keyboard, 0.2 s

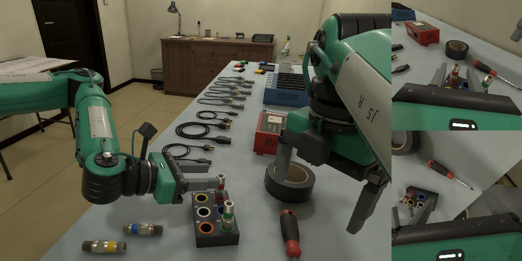R 175 252 278, 0 100 0, 55 0 -84, 110. L 27 324 420, 90 25 35, 36 0 -93, 44. Camera 424, 0 46 89, 100 0 0

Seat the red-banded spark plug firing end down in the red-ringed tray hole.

L> a18 r25 s7
